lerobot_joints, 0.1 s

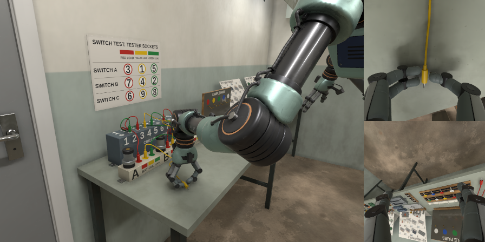R joints -3 11 138 1 -110 -92, 428 -293 223, 42 -15 -89, -6 98 -19, 126, tips 0 -75 146, 12 74 147, -12 74 147. L joints -13 38 99 37 -84 97, 354 426 6, -1 0 -100, 3 -100 0, 14, tips 0 17 130, 12 -15 131, -12 -15 131. Torso joints 822. Base. Camera -226 696 420, 88 -39 -28, -40 -91 1
{"right_j1.pos": -2.9, "right_j2.pos": 10.7, "right_j3.pos": 137.9, "right_j4.pos": 0.7, "right_j5.pos": -110.1, "right_j6.pos": -92.3, "right_grip.pos": 100, "right_thumb_x.pos": 0.0, "right_thumb_y.pos": -74.9, "right_thumb_z.pos": 145.6, "right_index_x.pos": 11.5, "right_index_y.pos": 73.6, "right_index_z.pos": 146.7, "right_middle_x.pos": -11.5, "right_middle_y.pos": 73.6, "right_middle_z.pos": 146.7, "left_j1.pos": -13.0, "left_j2.pos": 38.2, "left_j3.pos": 98.5, "left_j4.pos": 37.3, "left_j5.pos": -84.0, "left_j6.pos": 97.3, "left_grip.pos": 11, "left_thumb_x.pos": 0.0, "left_thumb_y.pos": 16.6, "left_thumb_z.pos": 129.9, "left_index_x.pos": 11.5, "left_index_y.pos": -14.6, "left_index_z.pos": 130.5, "left_middle_x.pos": -11.5, "left_middle_y.pos": -15.0, "left_middle_z.pos": 130.6, "t1.pos": 821.8, "forward.pos": 0.0, "left.pos": 0.0, "turn_left.pos": 0.0}

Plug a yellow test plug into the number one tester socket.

{"right_j1.pos": -3.0, "right_j2.pos": 10.7, "right_j3.pos": 137.9, "right_j4.pos": 0.7, "right_j5.pos": -110.1, "right_j6.pos": -92.3, "right_grip.pos": 100, "right_thumb_x.pos": 0.0, "right_thumb_y.pos": -74.9, "right_thumb_z.pos": 145.6, "right_index_x.pos": 11.5, "right_index_y.pos": 73.6, "right_index_z.pos": 146.7, "right_middle_x.pos": -11.5, "right_middle_y.pos": 73.6, "right_middle_z.pos": 146.7, "left_j1.pos": -12.8, "left_j2.pos": 37.7, "left_j3.pos": 97.7, "left_j4.pos": 36.8, "left_j5.pos": -83.6, "left_j6.pos": 96.7, "left_grip.pos": 11, "left_thumb_x.pos": 0.0, "left_thumb_y.pos": 16.5, "left_thumb_z.pos": 129.9, "left_index_x.pos": 11.5, "left_index_y.pos": -14.5, "left_index_z.pos": 130.6, "left_middle_x.pos": -11.5, "left_middle_y.pos": -15.7, "left_middle_z.pos": 130.4, "t1.pos": 821.8, "forward.pos": 0.0, "left.pos": 0.0, "turn_left.pos": 0.0}
